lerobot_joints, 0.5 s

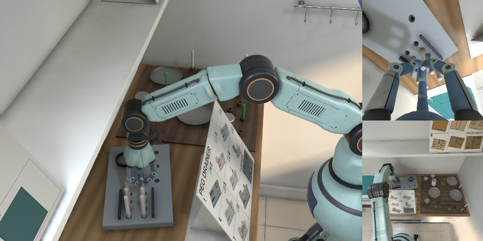R joints -12 50 60 0 66 -107, 630 139 126, 0 2 -100, -48 88 2, 6, tips 0 -10 145, 9 6 146, -10 6 145. Torso joints 310. Base. Camera 324 1054 1148, 15 -76 -64, -98 -17 -2
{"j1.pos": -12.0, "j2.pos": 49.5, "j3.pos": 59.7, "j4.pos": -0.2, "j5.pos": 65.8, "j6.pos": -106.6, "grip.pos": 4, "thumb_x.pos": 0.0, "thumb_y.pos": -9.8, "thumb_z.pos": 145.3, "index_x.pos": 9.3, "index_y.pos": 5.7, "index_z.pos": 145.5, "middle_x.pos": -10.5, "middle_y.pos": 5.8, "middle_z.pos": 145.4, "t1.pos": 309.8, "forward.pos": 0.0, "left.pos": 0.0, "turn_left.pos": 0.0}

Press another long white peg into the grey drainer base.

{"j1.pos": -12.0, "j2.pos": 51.0, "j3.pos": 59.9, "j4.pos": -0.2, "j5.pos": 64.2, "j6.pos": -106.5, "grip.pos": 0, "thumb_x.pos": 0.0, "thumb_y.pos": 3.7, "thumb_z.pos": 137.6, "index_x.pos": -10.5, "index_y.pos": -3.5, "index_z.pos": 132.6, "middle_x.pos": 8.5, "middle_y.pos": -4.3, "middle_z.pos": 133.4, "t1.pos": 309.5, "forward.pos": 0.0, "left.pos": -0.1, "turn_left.pos": 0.0}
